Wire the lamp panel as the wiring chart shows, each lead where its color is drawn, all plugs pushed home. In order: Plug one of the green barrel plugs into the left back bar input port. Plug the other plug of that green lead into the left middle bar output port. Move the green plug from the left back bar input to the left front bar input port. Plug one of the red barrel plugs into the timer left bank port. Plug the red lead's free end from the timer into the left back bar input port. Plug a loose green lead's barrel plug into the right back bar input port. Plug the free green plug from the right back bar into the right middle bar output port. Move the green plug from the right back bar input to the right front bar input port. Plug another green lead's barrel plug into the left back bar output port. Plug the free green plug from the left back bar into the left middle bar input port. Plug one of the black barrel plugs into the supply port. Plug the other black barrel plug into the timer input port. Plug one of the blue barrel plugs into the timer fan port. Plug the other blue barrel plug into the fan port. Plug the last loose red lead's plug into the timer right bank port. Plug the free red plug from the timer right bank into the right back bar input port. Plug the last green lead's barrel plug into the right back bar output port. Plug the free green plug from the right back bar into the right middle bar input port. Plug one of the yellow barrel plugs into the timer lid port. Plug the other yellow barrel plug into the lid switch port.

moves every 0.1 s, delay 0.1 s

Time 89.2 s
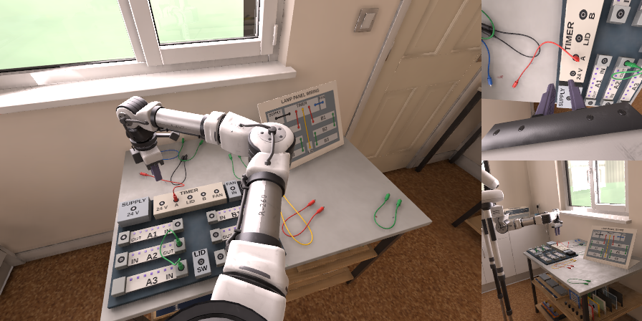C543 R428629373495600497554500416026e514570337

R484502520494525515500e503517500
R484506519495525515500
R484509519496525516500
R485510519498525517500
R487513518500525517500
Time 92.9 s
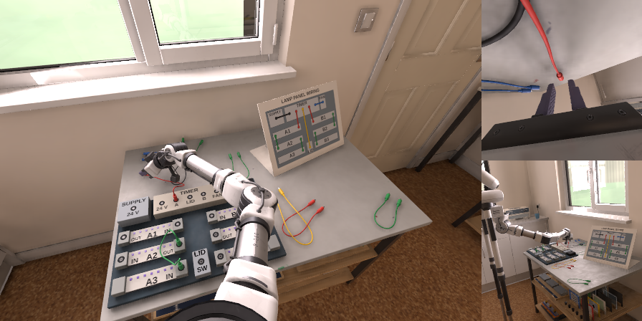C543 R398658405425563522472500404026e508613330

R497504501
R497505501
R497505501
R497506501
R498506500
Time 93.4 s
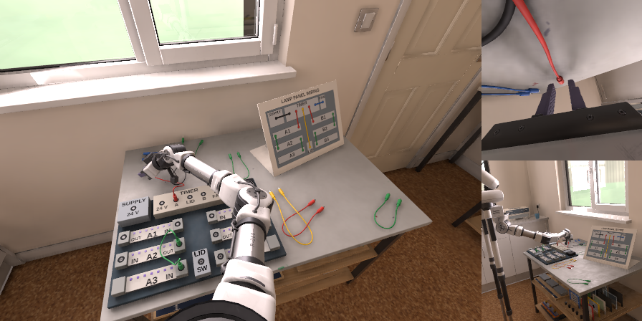C543 R396660405425563522472500404026e505613330

R499506500
R499506500
hold
R500503500
R500500500
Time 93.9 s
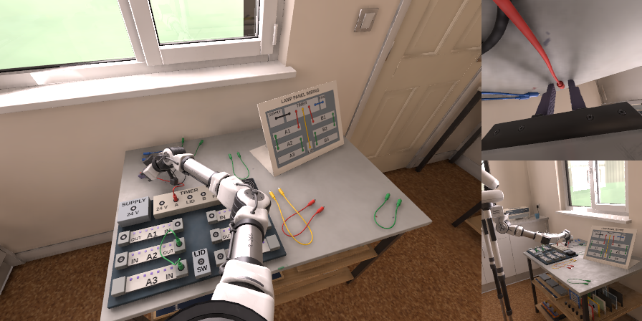C543 R396663406425563522472500404026e504615330

hold
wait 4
R500500500500500500474
hold
hold
hold
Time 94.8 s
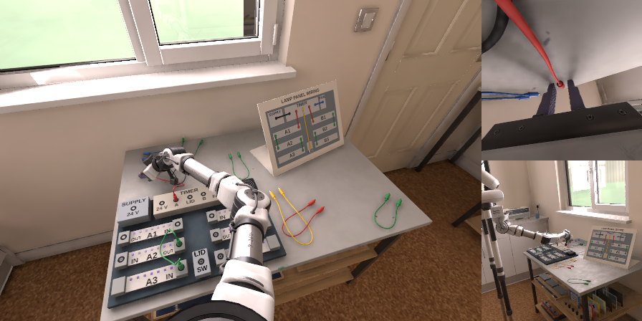C543 R396663406425563522472500404016e504614330

hold
hold
R500499500
R500496500
R501491498
R503486495500499498500
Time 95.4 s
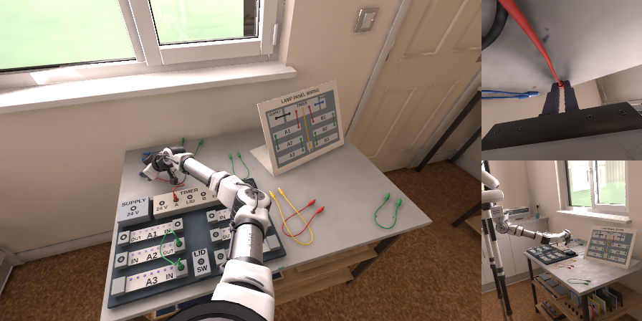C543 R396662406425563522472500404011e504614330

R506481492499497494500
R509475488497494490500
R512472483496492486500
R515470479496490481500
R518468476496488478500
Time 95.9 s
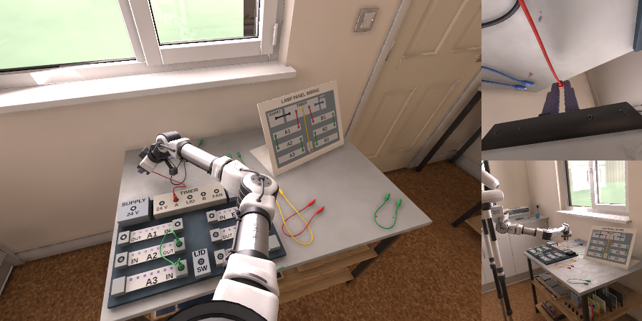C543 R400650399435574514480500402011e508604333

R520466474497486476500
R522469472498486474500
R523473470498486473500
R525478468499486473500
R527483467501486473500
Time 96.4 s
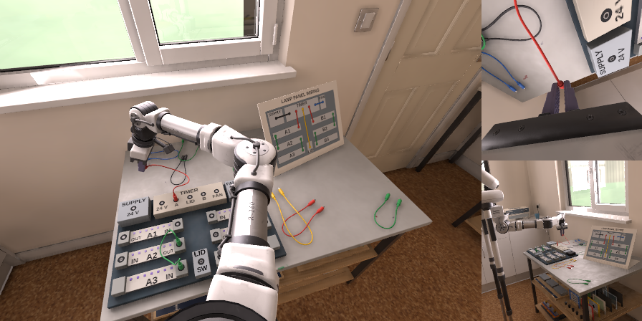C543 R411635386471596500503501400011e506582338

R529489465503486473500
R531495463504486474500
R532498462505486474500
R532499462506486474500
R531498463507486475500
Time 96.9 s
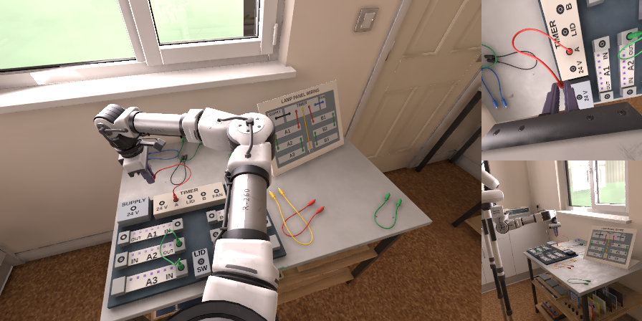C543 R426631368516599506528501404011e504566338

R530499464508486476500
R528500467508488478500
R523504471508490481500
R518508476507492486500
R514513481505494490500e489493499
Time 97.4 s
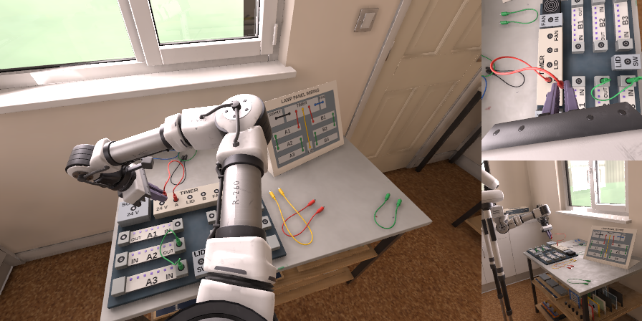C543 R440632351547584526548501412011e500555336

R511517485503496494500e487491498
R508521489501498497500
R505522492
R503521494
R502517496
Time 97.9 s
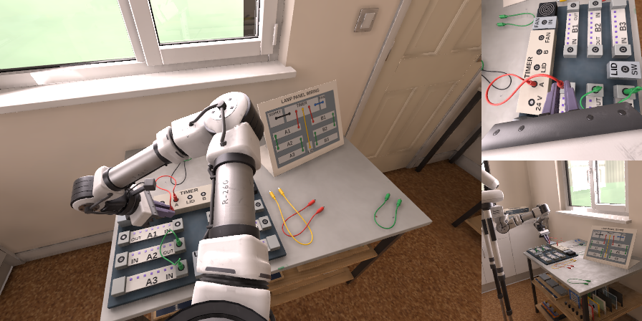C543 R445641345552579532552500415011e495554336

R502512497
R502508498
hold
hold
hold
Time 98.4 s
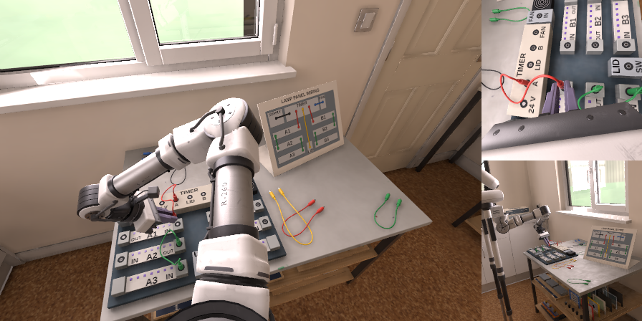C543 R446646344552579532552500415011e495557337

R500503499
R500506499
R500507499
R500507499
R500506499
R500506500
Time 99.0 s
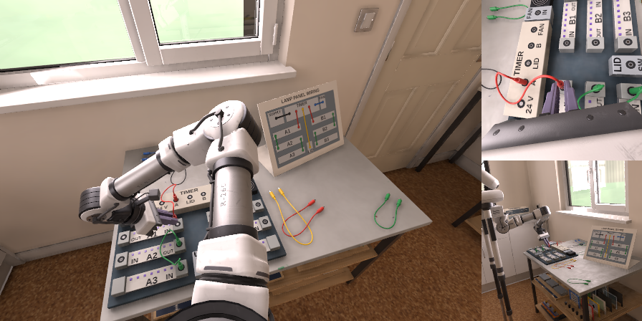C543 R446649343552579532552500415011e494559337

R500506501
R500507500
R500508500
R500509499500500500500
R500510499
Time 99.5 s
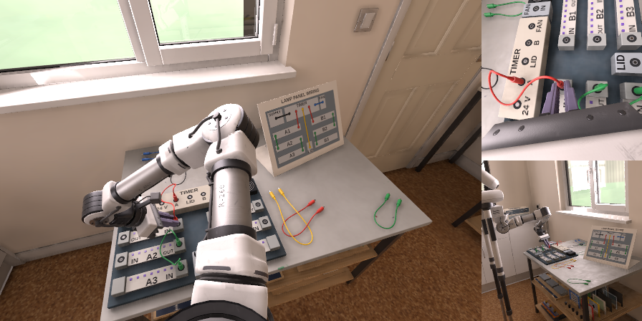C543 R446652344552579532552500415011e493561338

R500511500
R500511500
hold
hold
R500504499
R500501499
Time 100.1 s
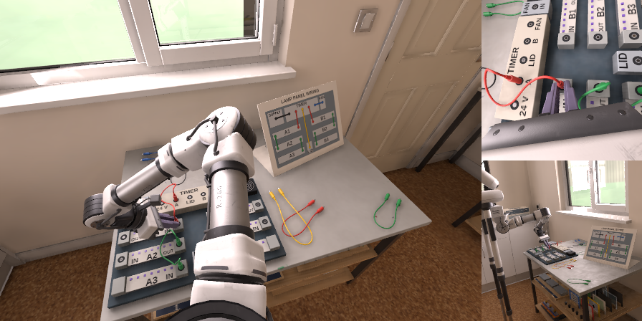C543 R446653344553578533552500415011e492562338

R500499499
R500498499
hold
hold
R500500500
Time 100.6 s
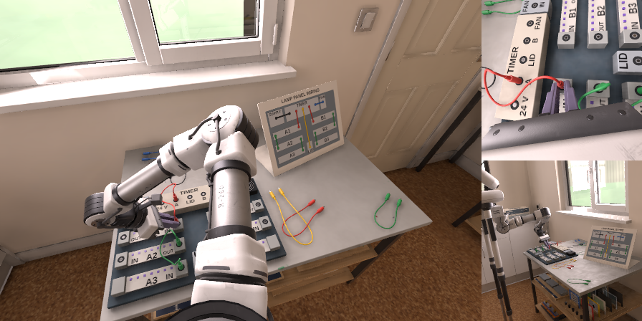C543 R446653343552579532552500415011e493562338

hold
hold
hold
R500500500500500500515
hold
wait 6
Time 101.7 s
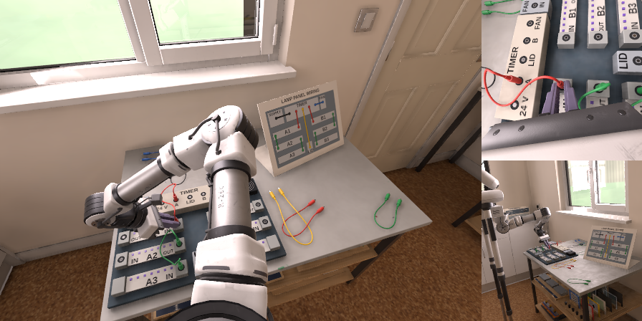C543 R446653344552579532552500415015e493562338

hold
hold
R499498499
R497495498
R495491496
R493487495
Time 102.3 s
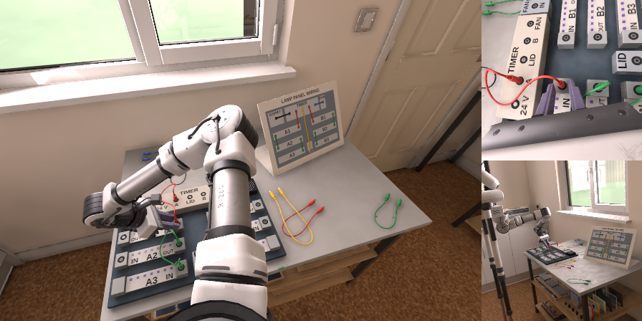C543 R446652343552579532552500415026e493561338

R491482495
R490474494
R491466495
R493459496
R495453498
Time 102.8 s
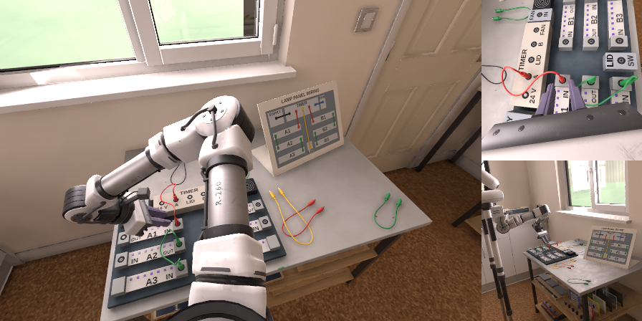C543 R441641340552579532552500415026e491555336

R498448499
R500447499
R500453500
R500462500
R500472501
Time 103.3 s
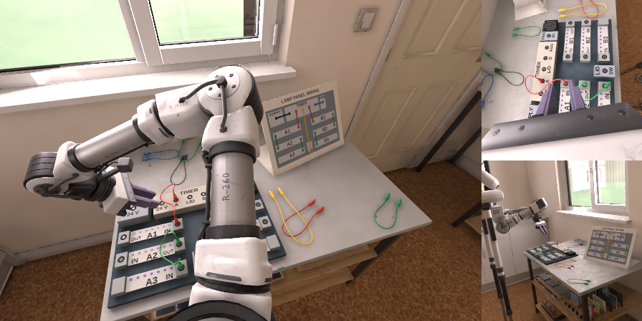C543 R440616340552579532552501415026e495540331

R501481500
hold
R500498500
hold
hold
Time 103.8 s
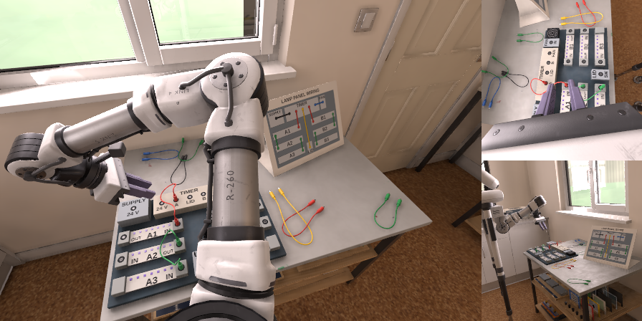C543 R440607339552579532552500415026e497536329

B503500500
B514498500
B529497499
B541496499
B542496499
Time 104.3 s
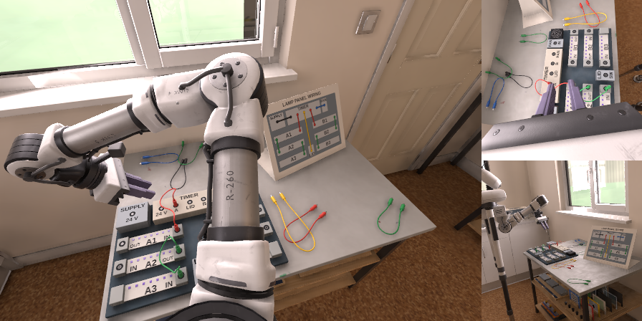C543 R440607340552579532552501415026e497536328

B532496500
hold
hold
hold
hold
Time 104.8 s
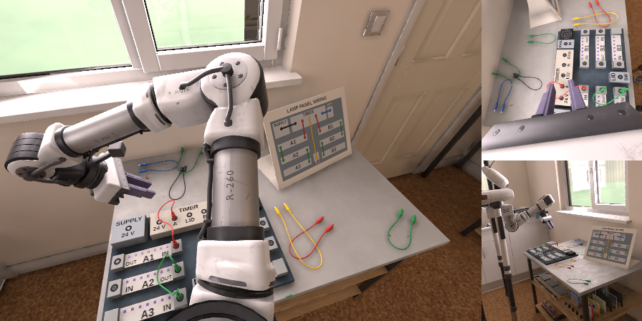C543 R440607340552579532552500415026e496536330

hold
hold
hold
R503501503499503502500
R506503506497506505500
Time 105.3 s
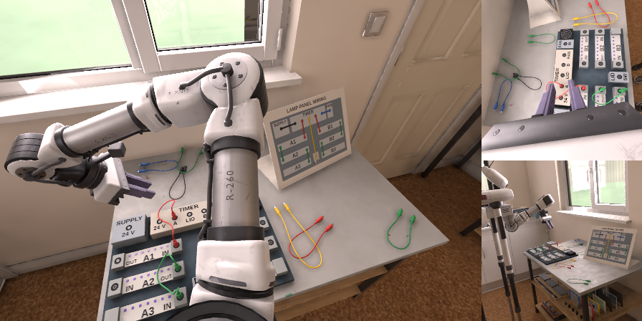C543 R440607340552579532552500415026e496536329

R510505510495511509500
R512506512495514511500
R515508516494518515500
R517508520494520518500
R519509522495522519500
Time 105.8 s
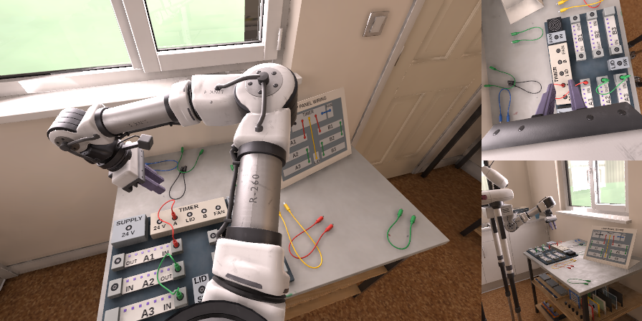C543 R446610346540591513530500405026e509540330

R518508523497522520500
R517508523499522520500
R517508524500523520500
R517508525501523520500
R518507526503522520500
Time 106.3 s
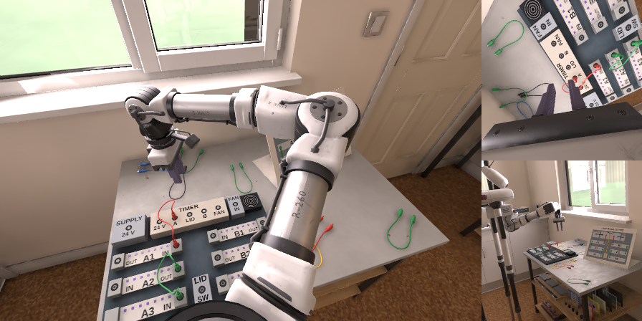C543 R455614358508600499490500401026e532549326

R518506527505522520500
R518506527507522519500
R518507527508522518500
R518507528510522518500
R518508529511522517500
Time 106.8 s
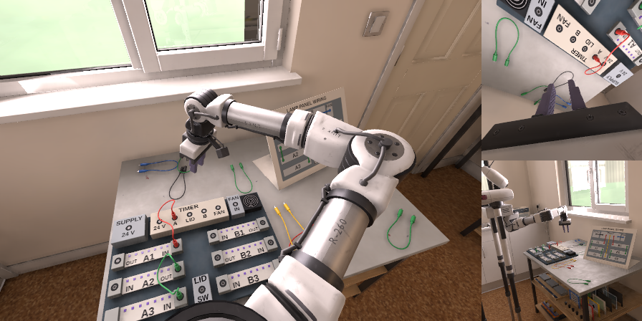C543 R464618372476596513452500412026e552560315

R519509528512522516500
R519510528514522515500
R520511528515523514500
R521512528516523513500e518530479
R521513527516522512500
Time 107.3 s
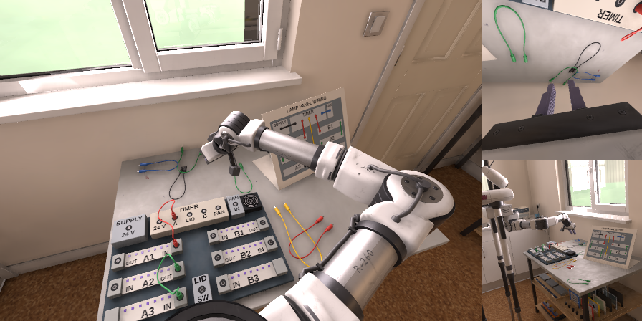C543 R474623387463581547421500438026e565571303

R520514526516520509500
R519515524515518507500
R516518522512514505500
R514521520509511503500
R511524518506507502500
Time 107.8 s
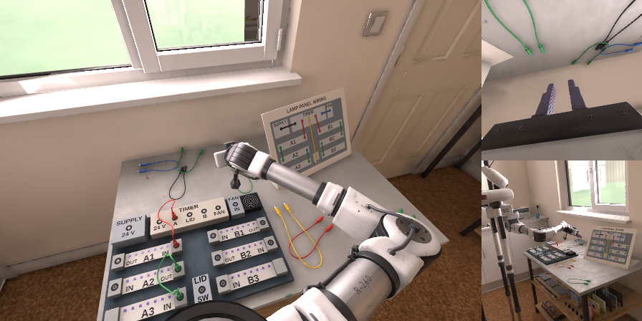C543 R484631400472561574406499465026e569591296

R508527515504504501500
R506528513
R505528513e494512503
R505528513e494510504
R505527512
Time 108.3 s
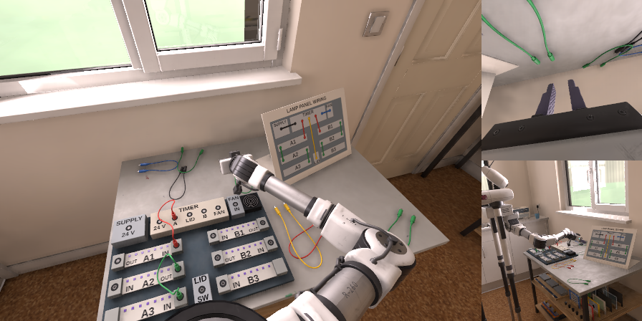C543 R488645407475557578405500470026e566604296

R504525510
R504521509
R503515507
R502510505
R501506502
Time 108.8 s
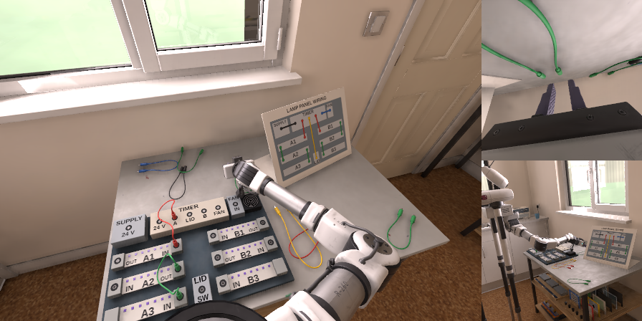C543 R489655412475557578405500470026e562610297

hold
R500500500
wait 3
R500501501
R500503502
R499504503
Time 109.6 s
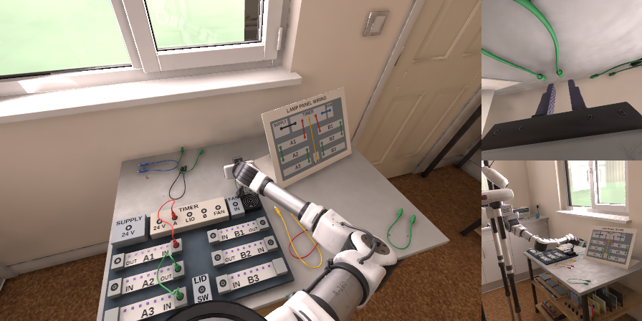C543 R490656413475557578405500470026e562611297

R499505504
R498504504
R498504503
R498504503
R499505503
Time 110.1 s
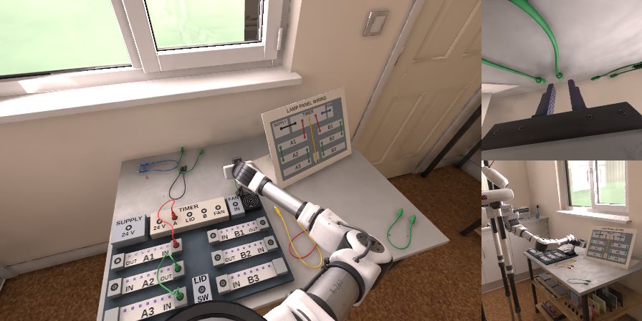C543 R489659414475557578405500470026e560612299

R499505503
R500505503
R500505502
R500506502e498500502
R499506501
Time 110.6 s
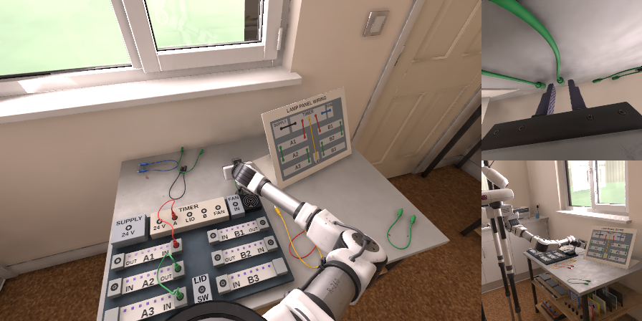C543 R489661416475557578405500470026e559613299

R499506501
R500505500
R500503500
R500500500
hold
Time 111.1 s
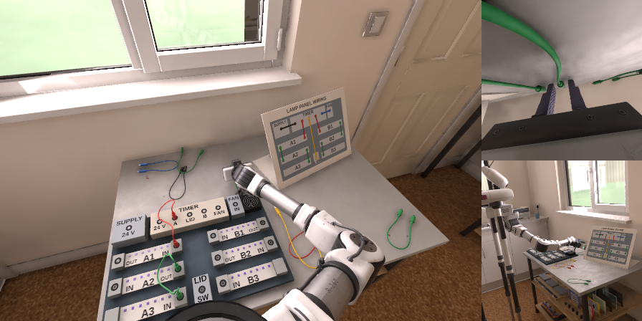C543 R488663416475557579405500470026e558614300

hold
hold
hold
hold
R500500500500500500474
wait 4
